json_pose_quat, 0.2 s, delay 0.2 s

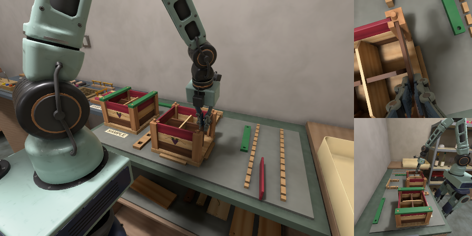R 425 -178 146, 26 0 -97, -1 -100 0, 6. Base. Camera -140 -348 496, 79 40 -48, 45 -90 -1
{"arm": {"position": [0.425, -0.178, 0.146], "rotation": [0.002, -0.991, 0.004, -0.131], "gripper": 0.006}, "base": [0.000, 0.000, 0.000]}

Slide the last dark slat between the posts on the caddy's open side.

{"arm": {"position": [0.424, -0.178, 0.084], "rotation": [0.002, -0.991, 0.004, -0.132], "gripper": 0.004}}
